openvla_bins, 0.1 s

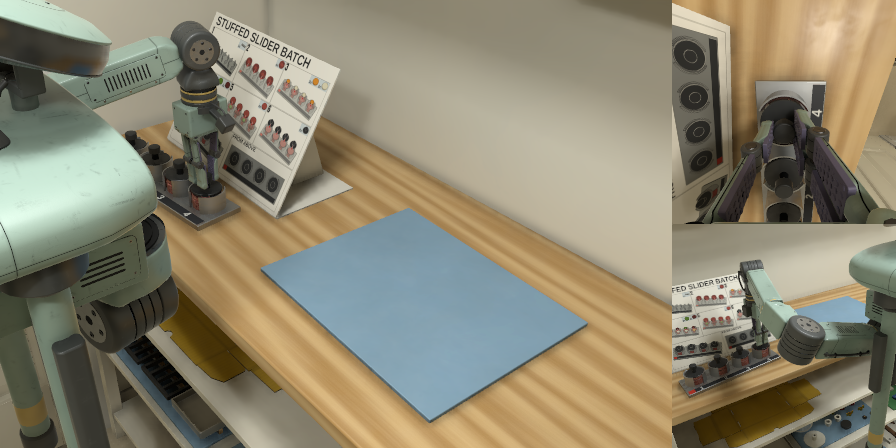R -244 -95 1382, -2 84 54, -70 37 -61, 22. Base. Camera 757, 2 -84 -54

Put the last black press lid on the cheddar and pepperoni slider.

128 129 128 128 128 128 35 128 128 128
